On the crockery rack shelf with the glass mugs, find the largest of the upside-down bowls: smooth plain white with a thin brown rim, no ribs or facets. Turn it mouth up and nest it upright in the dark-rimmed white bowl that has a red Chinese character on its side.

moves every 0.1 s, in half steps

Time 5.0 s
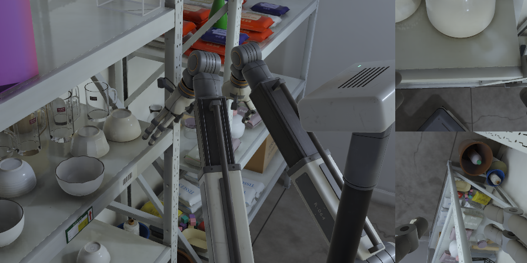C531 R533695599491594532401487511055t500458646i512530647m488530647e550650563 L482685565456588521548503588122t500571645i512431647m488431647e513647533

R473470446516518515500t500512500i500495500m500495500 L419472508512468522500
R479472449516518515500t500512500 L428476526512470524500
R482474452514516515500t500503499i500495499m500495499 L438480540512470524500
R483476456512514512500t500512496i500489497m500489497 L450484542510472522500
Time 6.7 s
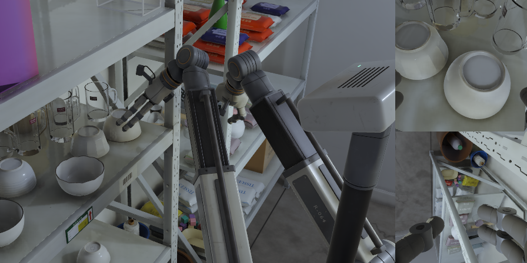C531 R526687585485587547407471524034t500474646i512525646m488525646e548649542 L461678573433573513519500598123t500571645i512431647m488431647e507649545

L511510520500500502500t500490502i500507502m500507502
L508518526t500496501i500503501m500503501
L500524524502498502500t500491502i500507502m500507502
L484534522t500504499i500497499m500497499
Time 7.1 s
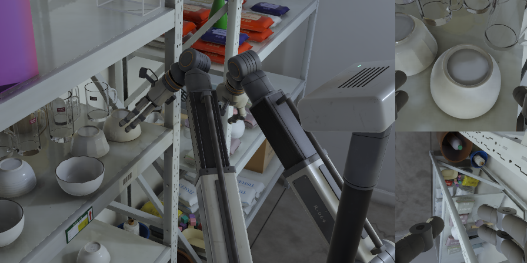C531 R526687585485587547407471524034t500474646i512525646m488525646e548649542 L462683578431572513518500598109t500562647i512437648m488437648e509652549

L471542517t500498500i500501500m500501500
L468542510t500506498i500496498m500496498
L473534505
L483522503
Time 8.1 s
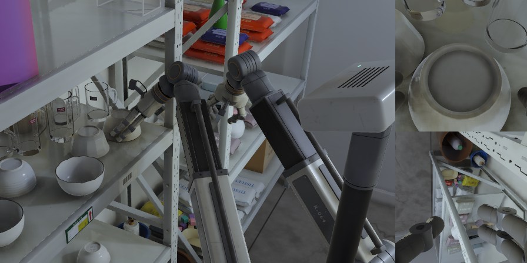C531 R526687585485587547407471524034t500474646i512525646m488525646e548649542 L454693581432572513518500598118t500568645i512433647m488433647e502661552

Lt500487500i500512500m500512500
Li500512500m500512500
Lt500493500i500512500m500499500
Lt500507500i500512500m500498500
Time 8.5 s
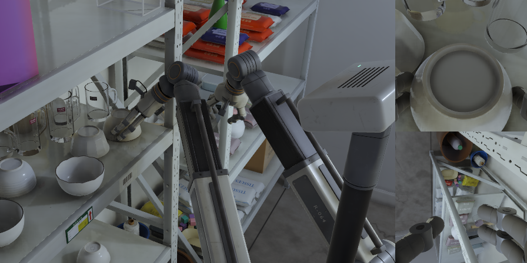C531 R526687585485587547407471524034t500474646i512525646m488525646e548649542 L454693581432572513518500598098t500558645i512445647m488442646e502661552

Lt500496502i500506501m500509501
Lt500483502i500512501m500519501
Lt500469501i500516501m500525501
Lt500472500m500520500
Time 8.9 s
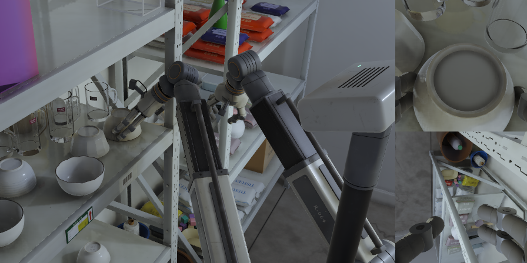C531 R526687585485587547407471524034t500474646i512525646m488525646e548649542 L454693581432572513518500598095t500559647i512448647m488445647e502661552

Lt500469498i500521499m500524499
Lm500525499
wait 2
R521476506507506493500 L503492496
R545454512513510484500 L505482497
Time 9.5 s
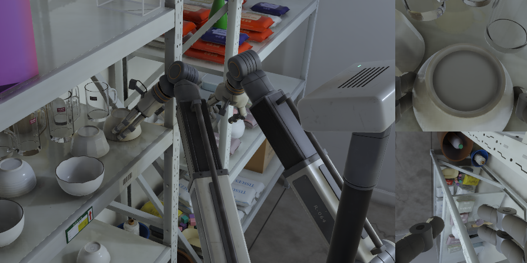C531 R528686586488586549407473525034t500474646i512525646m488525646e549648542 L454693581432572513518500598095t500558646i512448647m488445647e502661552

R555440512516514478500 L507464493
R555432510519516475500 L512452492
R552426505521516473500 L514444492
R547420498521516473500 L512442490498500502500
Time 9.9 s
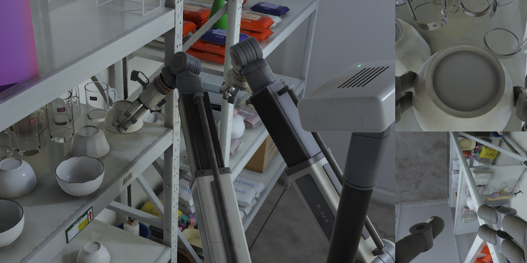C531 R539672589508580560406485532034t500474646i512525646m488525646e548639539 L456684580432572513518500598095t500558646i512448647m488445647e504654551

R537418488523518474500 L502452480488500512500
R524414480523520474500 L491466470478500520500
R510416469525518474500 L486482467471500525500
R494418456525518476500 L484492467471498527500
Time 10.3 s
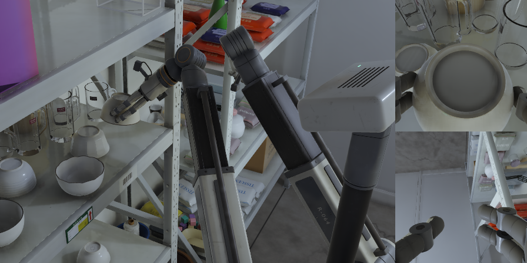C531 R545654586530565570409496542034t500474646i512525646m488525646e541631532 L455677575423564503518516597095t500558646i512448647m488445647e507652552

R476426441526516482500 L487502469471496527500
R458436429524512490500 L495508473469496525500
R443452423520506500500 L506512477468498523500
R430468423517500507500 L516510478468496521500
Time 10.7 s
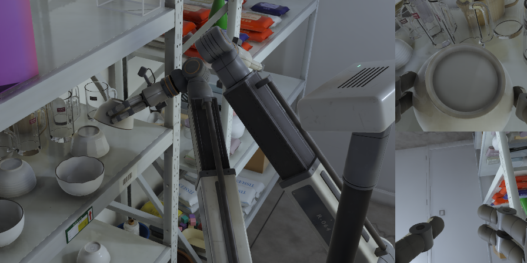C531 R537640572541550576413495549034t500474646i512525646m488525646e528626517 L453679569413548489511540591095t500558646i512448647m488445647e511661554

R422488427513494517500 L522502478467496516500
R416504434506490523500 L527492474463496512500
R417514443499486528500 L526482470462494509500
R418520449492484533500 L522474469462494507500
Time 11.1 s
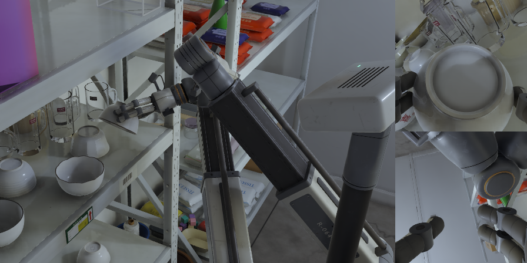C531 R521640559530550581412482544034t500474646i512525646m488525646e519626503 L457678564409536477504561579095t500558646i512449647m488445647e516668556

R421524455488484534500 L514470468462494506500
R424526460486484534500 L506468467462494506500
R429526465484484534500 L496466465463494504500
R433526466482484533500 L488466463463494504500
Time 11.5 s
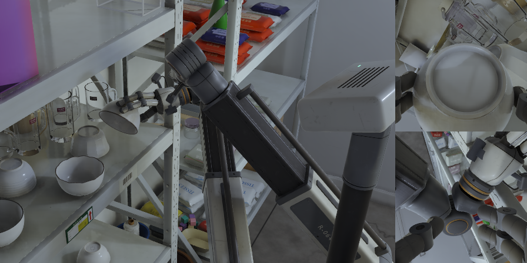C531 R503646550507561579414464537034t500474646i512525646m488525646e516625498 L459672557409523465498580559095t500559646i512449647m488445647e517669556

R438522462482486533500 L482468464461494503500
R440520461482486531500 L478472466461494503500
R442516459482488531500 L473476467463494504500
R445514458482490531500 L469478466463492504500
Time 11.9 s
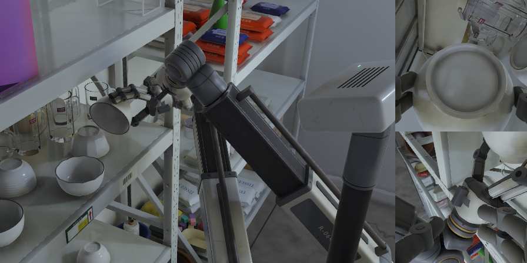C531 R487652541482571568422447534034t500474646i512525646m488525646e516625496 L453665549411508456493595531095t500559646i512449647m488445647e512671554

R447510454482490531500 L469480466463492504500
R450506452485492530500 L471482468463492502500
R450500450485494528500 L473484469461492501500
R450498450487496526500 L473486471461492501500
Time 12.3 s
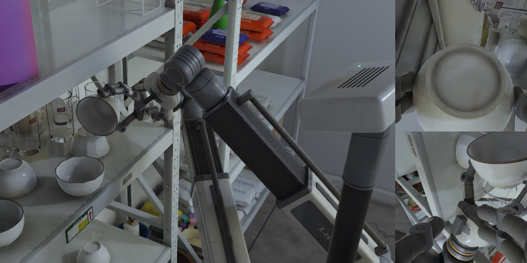C531 R475654531463572558433436537034t500474646i512525646m488525646e515626492 L447662542414493450491600502095t500559646i512449647m488445647e505676550

R452494453488496524500 L476488473463492502500
R452490453490498523500 L480488474463492504500
R453488453490500521500 L484488477463492504500
R456488452490500521500 L485488479463492502500
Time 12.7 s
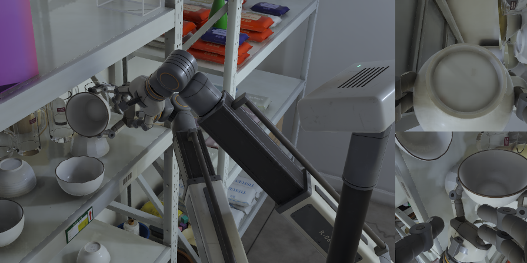C531 R465652522452570553443429542034t500474646i512525646m488525646e512626487 L442660537417480449490597477095t500559646i512449647m488446647e500682546

R457486456491500519500 L487488483464490500500
R461484458493500517500 L490490486462490499500
R464484461493500515500 L492490488461490501500
R470486464494500513500 L495492491465492502500
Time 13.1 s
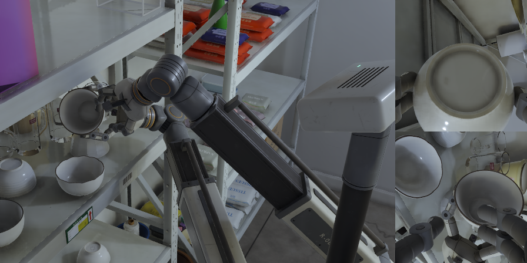C531 R456650513443566549453425546034t500474646i512525646m488525646e508625481 L439658534420465451493587451095t500559646i512449647m488446647e496688541

R483490479 L499494494480496500500
hold
L504496499500500500500
hold
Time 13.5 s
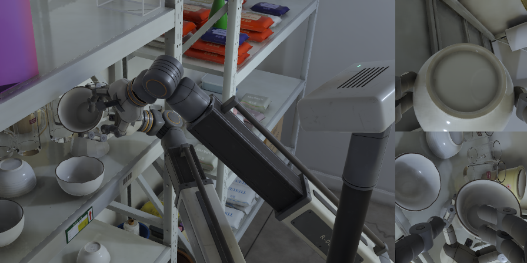C531 R452649510440565547456424548034t500474646i512525646m488525646e507625480 L439657533422459454494580440095t500559646i512449647m488446647e496690539

L502496500
hold
hold
R504496501 L502496500
hold
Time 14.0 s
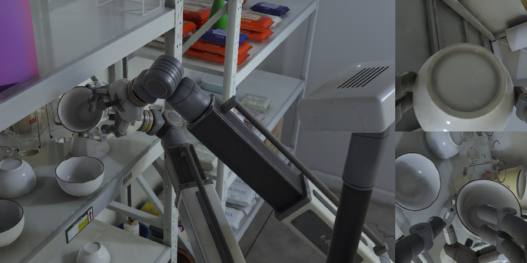C531 R452648510440565547456424548034t500474646i512525646m488525646e507625480 L439657534422459454494580440095t500559646i512449647m488446647e495690540

hold
hold
R492516509502502500500t500505500i500495500m500495500
R482534521
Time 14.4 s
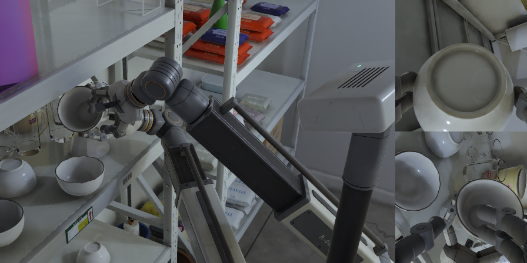C531 R451650511441565548456424548032t500475646i512524646m488524646e506626480 L439657534422459454494580440095t500559646i512449647m488446647e495690540

R476546532502502498500t500505500
R475546536502502498500t500505500i500495500m500495500
R478542535t500505500i500495500m500495500
R481532529t500505500i500495500m500495500
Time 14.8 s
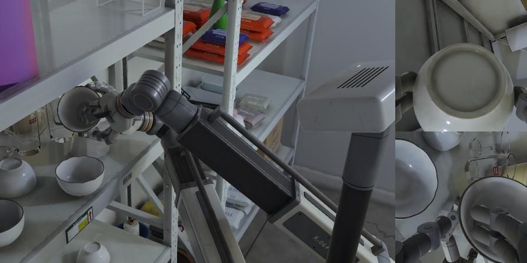C531 R445661519442565550456424547018t500482646i512517647m488517647e501635486 L438657534421459454494580440095t500559646i512449647m488446647e495690540

R486524522t500505500i500495500m500495500
R491514515t500505500i500495500m500495500
R495508507t500505500i500495500m500495500
R497504504t500505500i500495500m500495500
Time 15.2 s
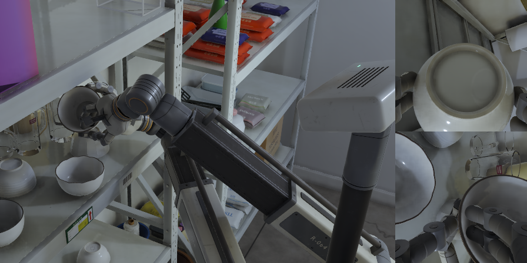C531 R443664522442565550456424547008t500487646i512512647m488512647e499638489 L439657534421459454494580440095t500559646i512449647m488446647e495690540

Rt500505500i500495500m500495500
Rt500505500i500495500m500498500
Rt500505500i500498500m500501500 L504496499
Rt500511495i500492496m500491496
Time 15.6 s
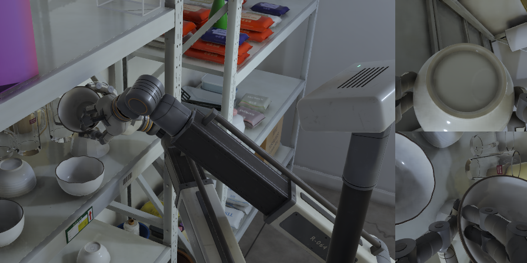C531 R443664522442565550456424547000t500492646i512509647m488510647e499639489 L439657534421459454494580440095t500559646i512449647m488446647e496690540

Rt500521487i500483491m500481491
Rt500528480i500476486m500475486
Rt500527481i500477487m500476487
Ri500476488
